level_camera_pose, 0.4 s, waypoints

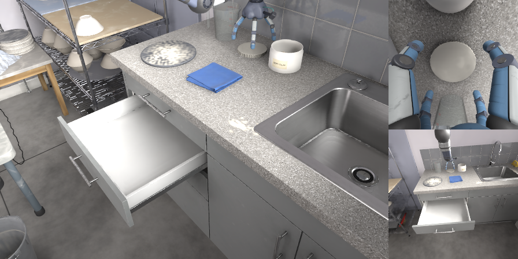R 219 579 1290, 0 100 0, -99 0 17, 148, tips 0 -82 147, 82 0 147, 0 82 147, -82 0 147. Base. Camera 1555, -3 64 77, 100 5 0
R555645573500600500401500517148t500500500i500500500m500500500r500500500 B500500500

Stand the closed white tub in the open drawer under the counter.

R554646573500600500401500517147t500501500r501500500
